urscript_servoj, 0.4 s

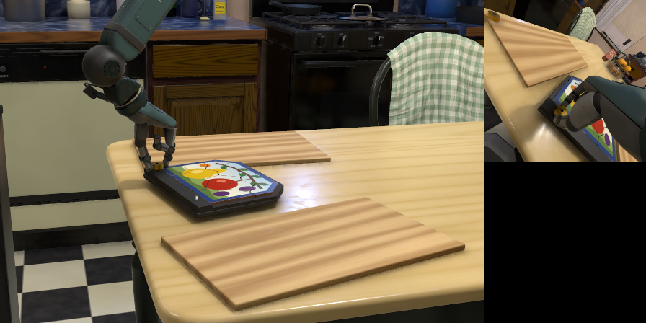R joints -35 95 126 -78 0, 251 154 795, 0 0 -100, 82 58 0, 10, tips 15 30 124, 16 66 125, 6 44 63. Torso joints 877. Base. Camera 409 -1138 1198, 1 96 -29, 100 0 2
servoj([-0.6161, 1.6513, 2.2049, -1.3594, -0.0011])
rq_move(229)
set_thumb([0.015, 0.030, 0.124])
set_index([0.016, 0.066, 0.125])
set_middle([0.006, 0.044, 0.063])
set_torso([0.877])
set_base([0.000, 0.000, 0.0000])

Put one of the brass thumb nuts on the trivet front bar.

servoj([-0.6147, 1.6500, 2.2059, -1.3597, -0.0018])
rq_move(214)
set_thumb([0.015, 0.026, 0.124])
set_index([0.016, 0.069, 0.125])
set_middle([0.006, 0.044, 0.066])
set_base([0.000, 0.000, 0.0004])
